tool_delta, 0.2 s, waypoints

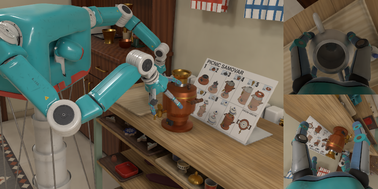R 106 427 1074, 48 74 48, -61 -11 78, 126, tips 0 -73 123, 72 0 123, 0 72 123, -72 0 123. L 112 607 1807, -7 93 37, 60 -26 76, 100, tips 0 59 124, 58 0 123, 0 -55 124, -56 0 123. Base. Camera 675, 1 36 93, 100 -4 0

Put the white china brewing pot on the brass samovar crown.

R501500500500500499500 L501501495501500500486t500485501i471500499m500527498r529500498 B500500500
